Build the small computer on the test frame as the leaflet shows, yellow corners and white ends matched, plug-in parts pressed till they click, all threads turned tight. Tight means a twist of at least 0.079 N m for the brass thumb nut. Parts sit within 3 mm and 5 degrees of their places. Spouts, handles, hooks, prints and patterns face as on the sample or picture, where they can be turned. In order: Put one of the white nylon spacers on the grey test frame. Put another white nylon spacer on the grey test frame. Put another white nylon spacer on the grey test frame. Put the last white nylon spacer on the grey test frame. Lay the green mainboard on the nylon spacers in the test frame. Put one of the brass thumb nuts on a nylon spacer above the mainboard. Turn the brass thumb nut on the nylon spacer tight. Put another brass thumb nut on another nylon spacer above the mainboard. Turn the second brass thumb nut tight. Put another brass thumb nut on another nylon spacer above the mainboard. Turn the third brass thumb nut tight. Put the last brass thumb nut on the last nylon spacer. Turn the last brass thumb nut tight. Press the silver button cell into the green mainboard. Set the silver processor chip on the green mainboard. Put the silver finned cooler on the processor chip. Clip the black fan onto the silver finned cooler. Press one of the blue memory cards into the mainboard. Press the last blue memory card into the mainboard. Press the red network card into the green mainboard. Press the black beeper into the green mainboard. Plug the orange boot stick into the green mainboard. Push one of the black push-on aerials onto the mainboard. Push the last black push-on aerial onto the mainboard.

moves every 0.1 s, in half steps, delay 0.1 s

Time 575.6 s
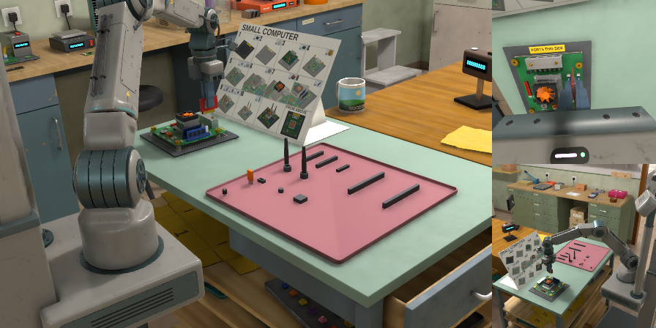C525 R466636636501600500559500419005e436551557

R400500574
R413518563501502502500
R429540550
R458556531
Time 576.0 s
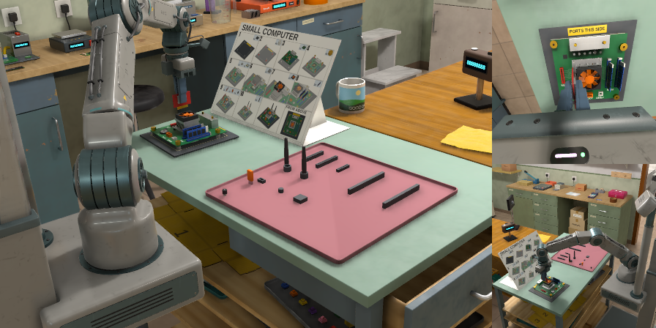C525 R447638650500600500557500418005e428560565

R479558517
R495538504
R500514500
hold
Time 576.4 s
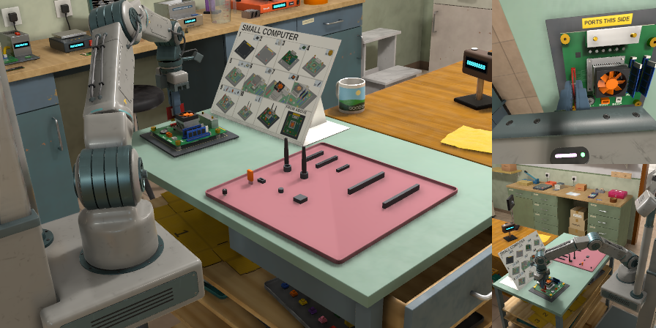C525 R443648654500600500557500418005e426567570

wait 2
R500504500
R500508500
R498510501
R500508500
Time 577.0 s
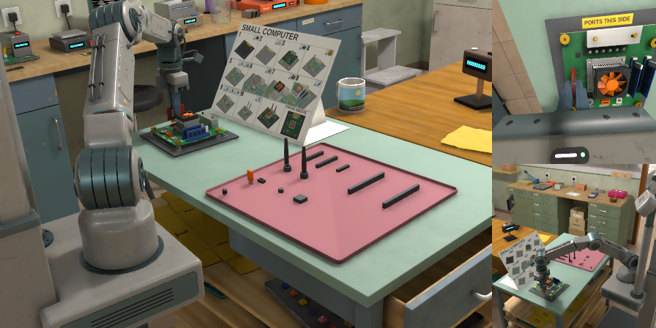C525 R443649654500600500557500418005e426567570

R500508500
R500508500
R500512500
R500514500
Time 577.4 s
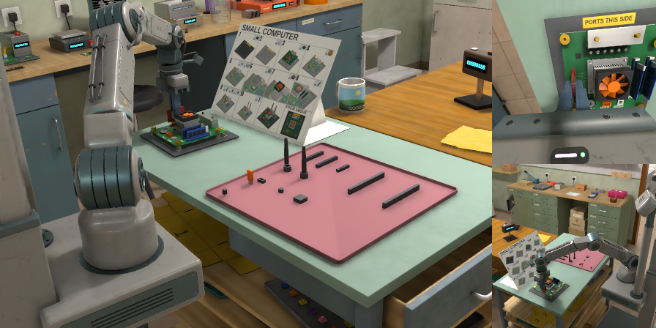C525 R443650654500600500557500418005e426567571

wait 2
R500518500
R500524500
R500528500
R500534500
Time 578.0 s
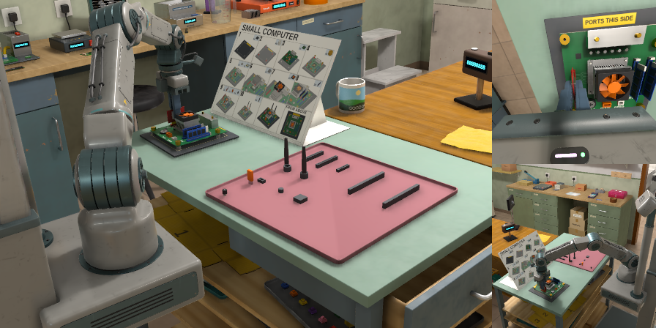C525 R443650654500600501557501418005e426567571

R500536500
R500540500
R500534500
R500532500
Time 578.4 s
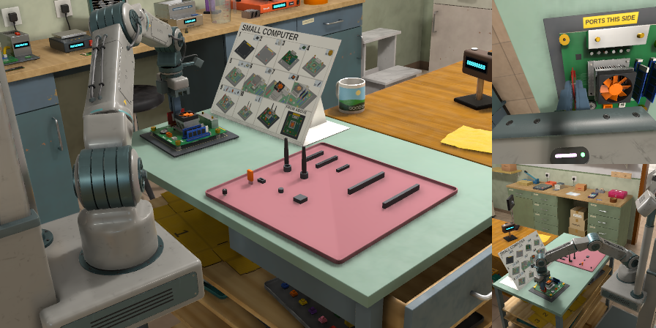C525 R443652654500600501557501418005e426568571

R500518500497500499500
R500504500
R500500500
hold
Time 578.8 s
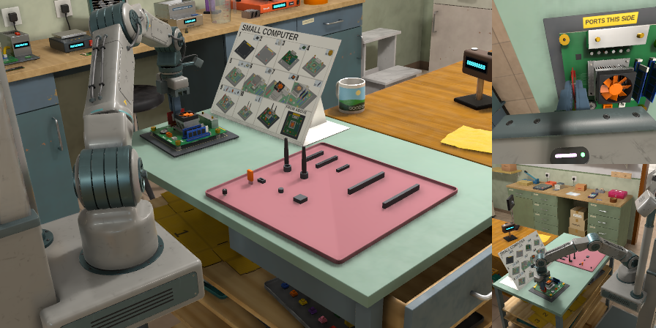C525 R443652654501600500557500418005e426568571

hold
R500500500500500500510
R500500500500500500507
hold
hold
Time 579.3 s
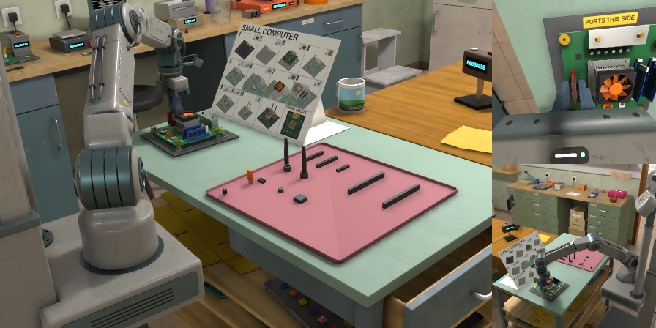C525 R443652654501600500558500418012e426568571

R500482500
R500452500
R505430490
R510428475
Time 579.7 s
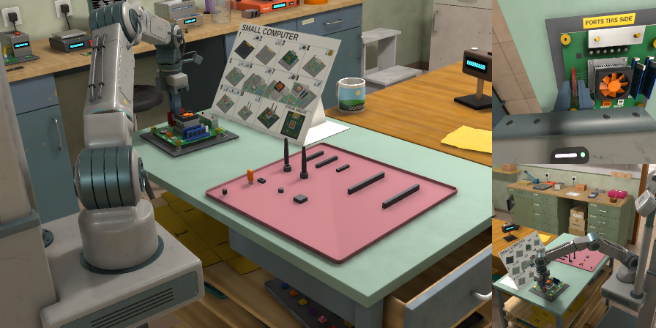C525 R443648654501600500558500418012e426567570

R518448446
R530472416500502500500e497428437
R540494391500502500509e499424425
R544508380500502500500
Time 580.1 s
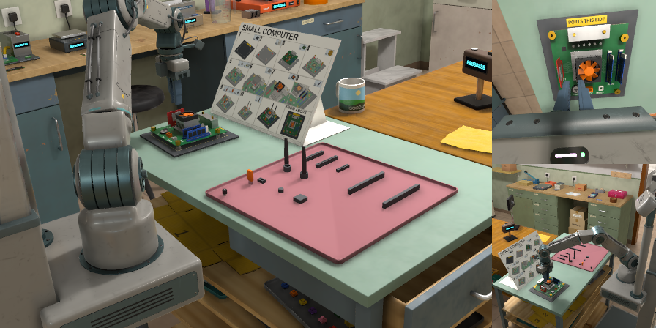C525 R446637644501600501557500418012e426555561

R545516376498502501500
R546516373
R544516374498502501500
R544516374500502500500
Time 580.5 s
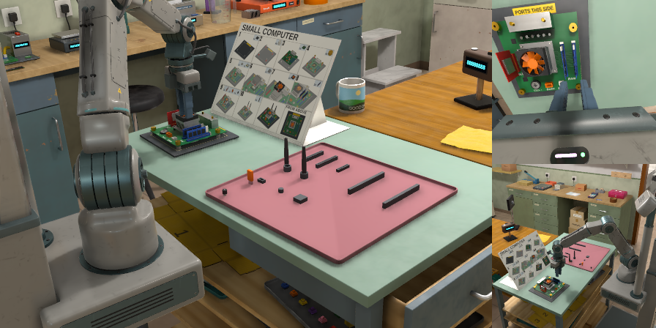C525 R455639619500600501556500417021e429541544

R544516374
R546516373497502499500
R545516376498504501500
R545516376
